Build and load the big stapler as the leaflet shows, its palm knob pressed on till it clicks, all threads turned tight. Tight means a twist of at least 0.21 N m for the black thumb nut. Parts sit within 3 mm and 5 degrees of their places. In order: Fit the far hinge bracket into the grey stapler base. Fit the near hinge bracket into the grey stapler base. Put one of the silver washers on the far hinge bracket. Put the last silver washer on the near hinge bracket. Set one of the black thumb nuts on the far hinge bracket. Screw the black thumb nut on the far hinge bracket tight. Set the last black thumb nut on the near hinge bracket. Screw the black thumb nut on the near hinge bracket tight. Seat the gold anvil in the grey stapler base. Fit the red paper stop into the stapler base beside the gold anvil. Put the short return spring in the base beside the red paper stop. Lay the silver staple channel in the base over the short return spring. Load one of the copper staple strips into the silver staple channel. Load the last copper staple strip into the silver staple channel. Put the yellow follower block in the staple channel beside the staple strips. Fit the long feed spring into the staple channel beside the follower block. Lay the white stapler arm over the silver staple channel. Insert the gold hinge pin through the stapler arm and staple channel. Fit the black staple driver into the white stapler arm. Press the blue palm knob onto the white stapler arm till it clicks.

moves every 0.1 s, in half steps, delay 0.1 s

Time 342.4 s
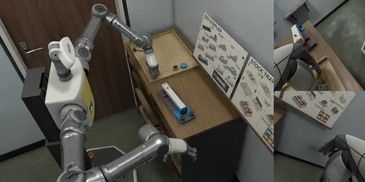C548 R503802413500600500600500509104t509490633i525612635m507613635r489613631e408750358 L475858605500600500467500594016t515473634i516427635m507453581r489457571e398767660

hold
hold
Lt501497500i500502500
Lt501495500i500503500
Li500503500
Lt501496500i500504500
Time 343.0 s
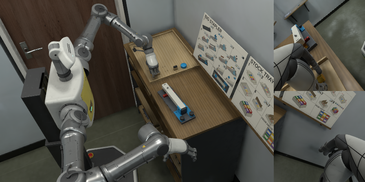C548 R503802413500600500600500509104t509490633i525612635m507613635r489613631e408750358 L475857605500600500467500594011t515468634i516429635m507453580r489457571e398767660

hold
Lt500497500i500504500
Lt500497500i500504500
Lt500497500i500504500
Lt500497499i501504499
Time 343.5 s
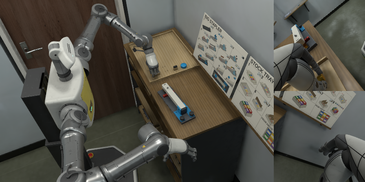C548 R503802413500600500600500509104t509490633i525612635m507613635r489613631e408750358 L475857605500600500467500594006t516465634i517434636m507453580r489457571e398767660

Lt501486495i502514495m500500497r500500498
Lt502476491i504523490r500500497
Lt503473489i505525489m500500496r500500497
Lt503473489m500500497r500500497
Lt503474490m500500497r500500497
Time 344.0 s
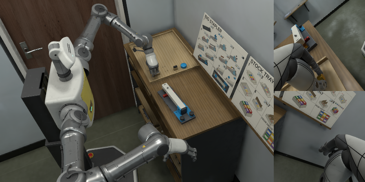C548 R503802413500600500600500509104t509490633i525612635m507613635r489613631e408750358 L475857605500600500467500594003t516463633i517436635m507452576r489456568e398767660

Lt503474490m500500497r500500497
Lt503474489m500500497r500500497
Lt503474489m500500497r500499497
L498486500t503474489m500500497r500499497
L498466500t503474490m500500497
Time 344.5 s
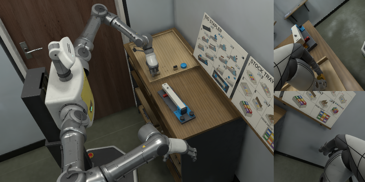C548 R503802413500600500600500509104t509490633i525612635m507613635r489613631e408750358 L475857605500600500467500594003t516463633i517436635m507452572r489456563e398766660

L501438492t503474490m500500497r500499498
L502416477t503474490m500499497
L510412454500498500500t503474489r500499499
L516428428t503474489r500499499
L521452405498496500500t503474489
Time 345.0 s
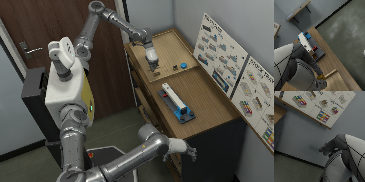C548 R502802413500600500600500509104t509490633i525612635m507613635r489613631e408750358 L477839596500600501466500594004t516463633i517436635m507451568r489454560e398761659

L524474394498496500500t502474489e566510484
L525488388500496500500t502474490e578518480
L524494386500496498500t502474490
L522498386t502474490
L523500388498496498500t502474489
